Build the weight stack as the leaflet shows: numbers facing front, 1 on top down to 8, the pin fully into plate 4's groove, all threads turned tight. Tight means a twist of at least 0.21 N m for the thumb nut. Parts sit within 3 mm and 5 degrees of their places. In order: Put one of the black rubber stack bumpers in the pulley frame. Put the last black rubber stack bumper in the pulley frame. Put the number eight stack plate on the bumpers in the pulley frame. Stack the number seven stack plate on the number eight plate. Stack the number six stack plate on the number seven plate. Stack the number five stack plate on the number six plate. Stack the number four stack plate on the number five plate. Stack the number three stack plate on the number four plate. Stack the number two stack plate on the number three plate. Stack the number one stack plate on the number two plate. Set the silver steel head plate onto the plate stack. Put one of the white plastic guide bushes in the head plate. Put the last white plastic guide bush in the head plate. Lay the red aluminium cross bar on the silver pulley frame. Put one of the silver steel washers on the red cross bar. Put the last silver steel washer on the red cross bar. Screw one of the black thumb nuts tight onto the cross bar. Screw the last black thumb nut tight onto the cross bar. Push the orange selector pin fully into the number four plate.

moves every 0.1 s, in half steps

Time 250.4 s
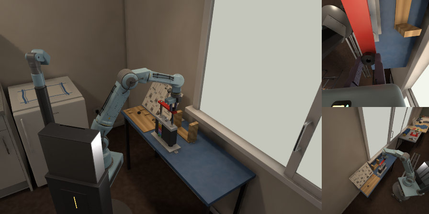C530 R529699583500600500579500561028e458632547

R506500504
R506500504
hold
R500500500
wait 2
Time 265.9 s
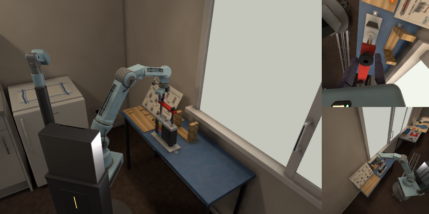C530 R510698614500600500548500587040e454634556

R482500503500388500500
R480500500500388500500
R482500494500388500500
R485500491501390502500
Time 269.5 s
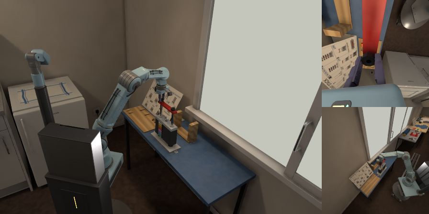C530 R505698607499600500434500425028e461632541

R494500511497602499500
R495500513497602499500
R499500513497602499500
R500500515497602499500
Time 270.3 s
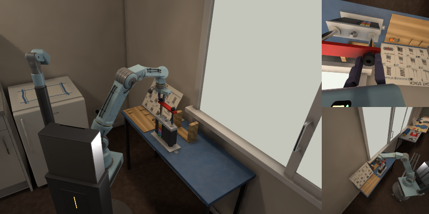C530 R504698612500600501425499566028e456631549

R512500508498606501500
R514500507498606501500
R515500505498610501500
R515500500498612501500
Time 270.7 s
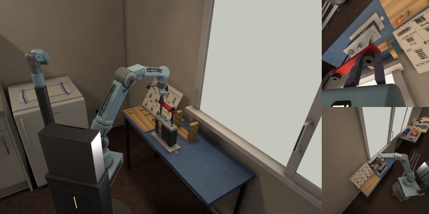C530 R507698614500600501495499600028e454632554

R514500498498612501500e497506514
R515500494498614501500e498506512
R512498493498614501500
R511498489498614501500
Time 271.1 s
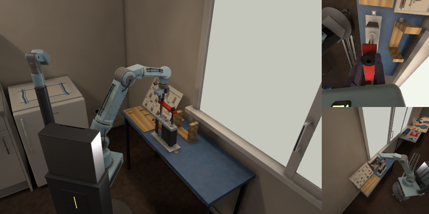C530 R510698613500600500571500570028e453633556

R508498488498612501500
R505498487498610501500
R503498486498608501500
R499498487498608501500
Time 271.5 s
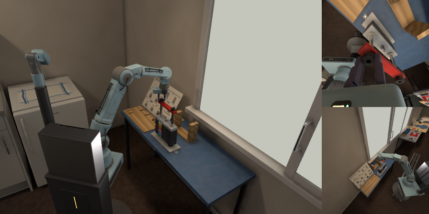C530 R511698610500600500600500505028e449632559

R497498488498606501500
R494498490498608501500e484496504
R492498490498608501500
R490498491500606500500
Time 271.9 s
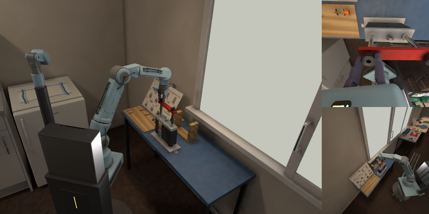C530 R510698608500600500573500432028e445632560

R491498495500592500500
R495498498500550500500
hold
hold
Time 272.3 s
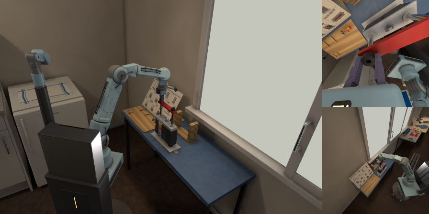C530 R508699607500600500529500404028e442631562

R502498495500500500511
R503498492500494500500e497500503
R508498494500464500500e502504506
R510502504498432501500
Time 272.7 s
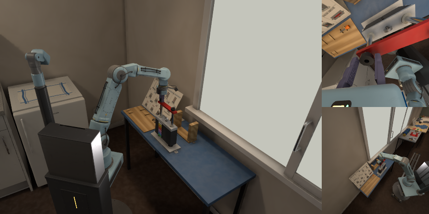C530 R509698606500600500534500406040e442631562

R514502507498412501500
R511500511501402502500
R510500513501396502500
R507500517500392500500
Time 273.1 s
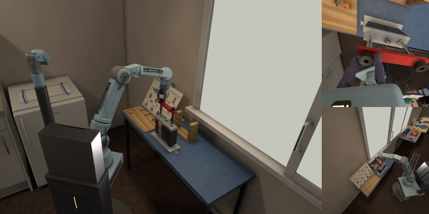C530 R511698608500600500585500448040e447633561

R503500518500390500500
R501500519501390502500
R497502519501388502500
R492502516500388500500
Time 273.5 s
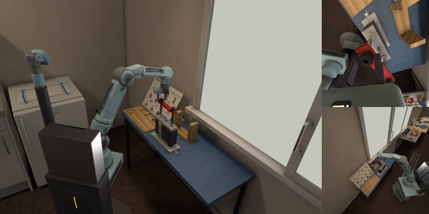C530 R512698612499600500593501537040e451634560

R489498515500388500500
R486498512501388502500e515498483
R484500509501390502500
R483500505500390500500
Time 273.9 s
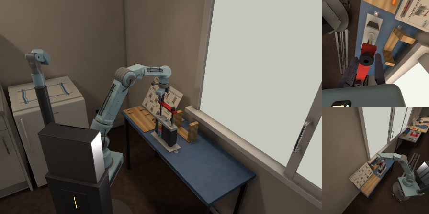C530 R509698614499600500535500594040e454633557

R482500503500386500500
R480500500500388500500
R482500494500390500500
R484500492500392500500
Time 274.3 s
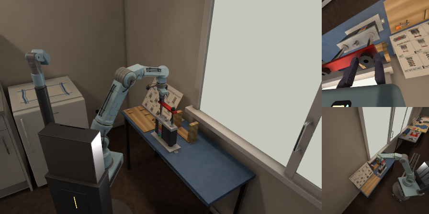C530 R505698615500600500453500588040e454632553

R486500486501394502500
R489500485501392502500
R493500483500392500500e510496472
R496500484500394500500e512496471
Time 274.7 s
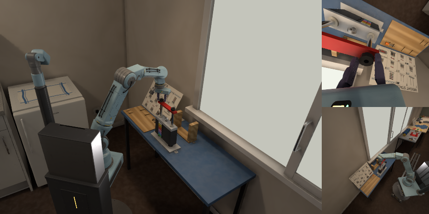C530 R503698612500600500404500528040e455631548

R499500483501398502500
R502500484501398502500
R506500482500400500500
R508500484502400499500
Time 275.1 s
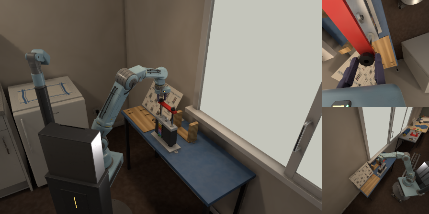C530 R503698608500600500408499462040e457630543

R510500487501400502500
R513500490501396502500
R515500494501398502500
R517500495500400500500e533514480
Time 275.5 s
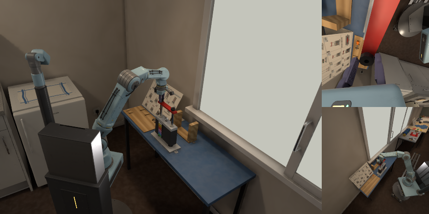C530 R506698606500600500468499405040e461631540

R517500499500402500500e537516480
R517500499501410502500e531516487
R509500501501444502500
R503502501500480500500
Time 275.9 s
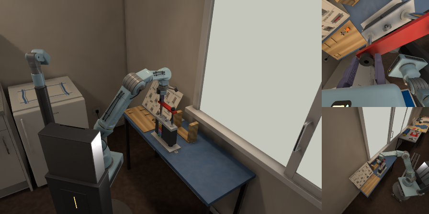C530 R509698605500600500528500404040e467634537

hold
hold
R500500504500500500491
R497500508500500500460
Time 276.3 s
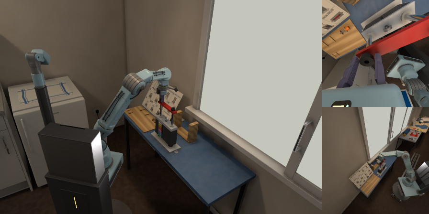C530 R509698606500600499530500404039e468634537

hold
R499500503
hold
hold
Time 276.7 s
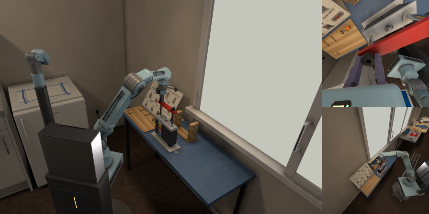C530 R508698607500600499530499404029e468635538

hold
R500500500502508499500
R496500500500542500500
R491500499500580500500
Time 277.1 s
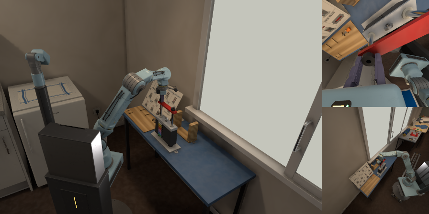C530 R508698607500600500517500401028e467634538

R487500501500598500500
R488500503499602498500
R490500506499602498500
R490500508499600498500
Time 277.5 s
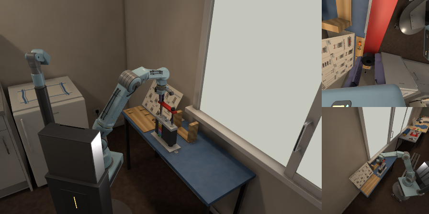C530 R505698607499600500445500416028e461632541

R493500509499600498500
R494500511499602498500e488498514
R496500512497602499500
R499500513497606499500
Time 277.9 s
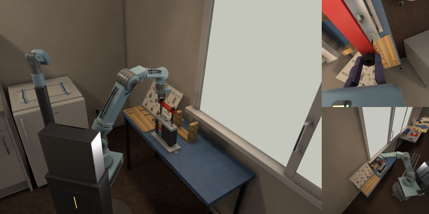C530 R504698609499600500405500468028e458631544

R501500513497606499500
R504500514497606499500
R507500512497604499500
R509500511498606501500
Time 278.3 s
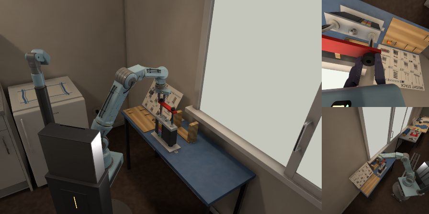C530 R504699612500600501415500553028e455631549

R510498509498608501500
R512500508497610499500
R513498505498610501500e501508517
R514498503498612501500
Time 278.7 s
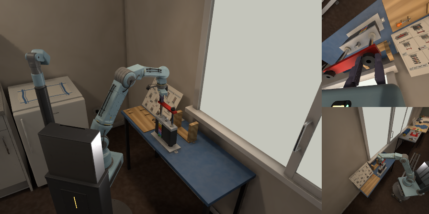C530 R506699614500600501481499598028e454632553

R514498498498612501500
R514498496498612501500
R512498493498610501500
R511498491498610501500
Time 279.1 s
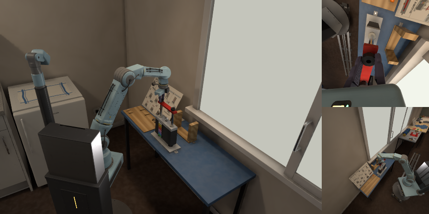C530 R509699613500600501552499586028e452633556

R509498490498610501500
R505498487498612501500
R503498486498612501500e490498506
R500498485498614501500
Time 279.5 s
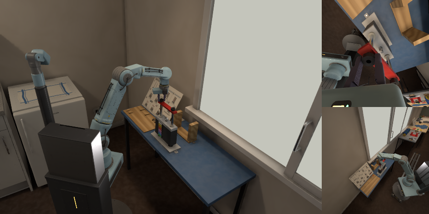C530 R511699610500600501600500509028e449633559

R498498486498612501500
R495498487498610501500
R493498488498608501500
R492498490498608501500
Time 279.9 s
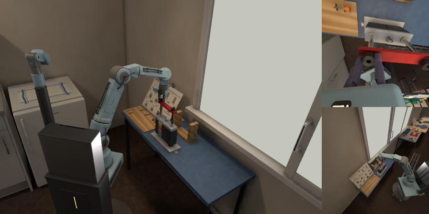C530 R510699608500600500574500433028e445632561

R490498491498604501500
R491498495500574500500
R497498497500534500500
hold
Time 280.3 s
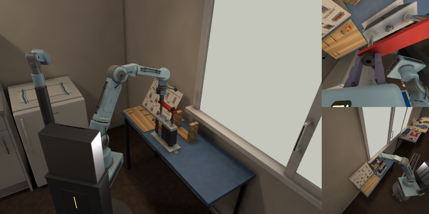C530 R508699607500600500530500405028e441632563

R500498500
R500498500500500500511
R501498497
R503498492500498500500
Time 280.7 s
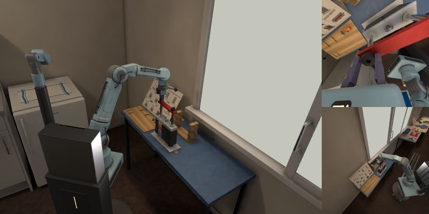C530 R508699606500600500529500404038e441632563

R507500495498468501500
R512500502499424503500
R515502509501400502500
R514500512501394502500
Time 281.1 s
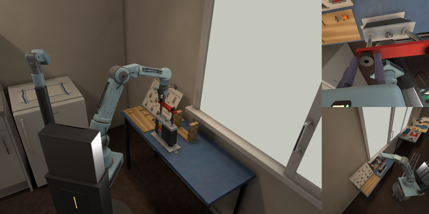C530 R511699607500600500569500428040e445632561

R509500516500392500500
R507500517500390500500
R503500518500390500500
R500500520501388502500
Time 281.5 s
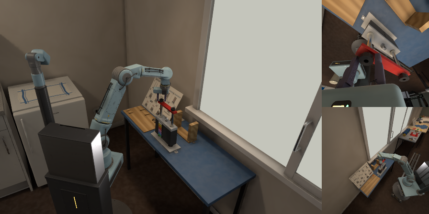C530 R512698610500600500600500500040e449633560

R495502519501386502500
R492502516500388500500
R488500514500388500500
R486498512500388500500e515498483
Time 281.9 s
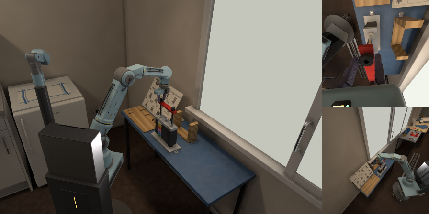C530 R511699613500600500574500567040e452634559

R484500509501388502500
R483500505501388502500
R481500501500388500500
R481500497500390500500
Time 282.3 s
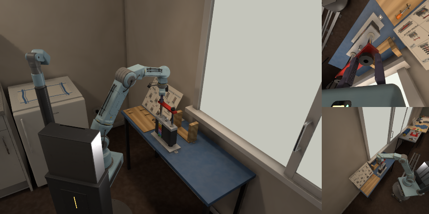C530 R507699615500600500499500600040e454633555

R482500494500390500500
R485500491500392500500
R486500486501394502500
R489500485501394502500
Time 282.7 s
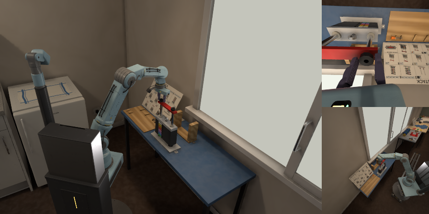C530 R503699613500600500420500560040e455631550

R493500483500394500500
R498500484500396500500e510496472
R499500483501398502500e514498472
R504500483501400502500
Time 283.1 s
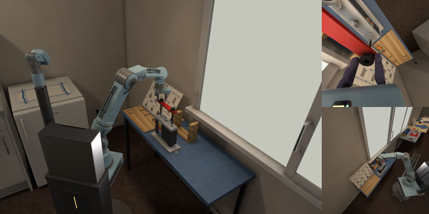C530 R502699610500600500400500496040e457630545

R504500483502398499500
R509500485502398499500
R512498486500398500500
R515500489500400500500
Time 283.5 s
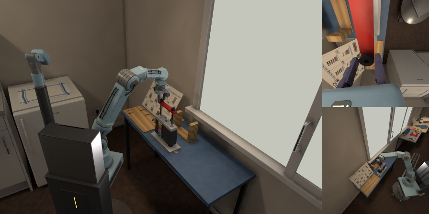C530 R504699606500600500438500422040e459630541

R517500493501398502500
R518500497501398502500e531514485
R517502499500398500500e533516486
R513502499500414500500
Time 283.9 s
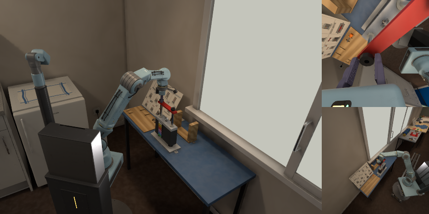C530 R508699605500600500509500400040e465633537

R507500501500454500500
hold
hold
R498500505500500500491
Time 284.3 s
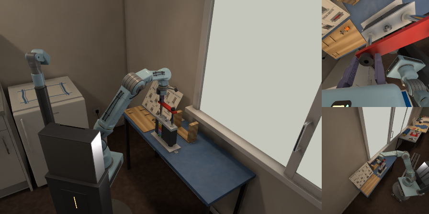C530 R509699605500600500529500404040e467634537

R498500510500500500460
hold
hold
hold
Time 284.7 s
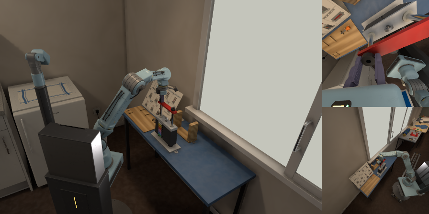C530 R508699607500600500530500404029e467634538

hold
hold
R498500501500508500500
R496500500500542500500
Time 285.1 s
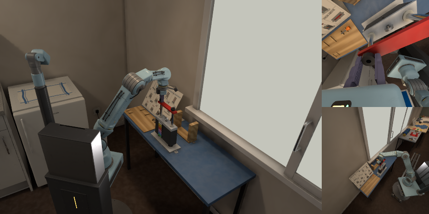C530 R508699607500600500528500404028e467634538

R489500500500580500500
R487500501500600500500
R488500503500604500500
R490500506500602500500
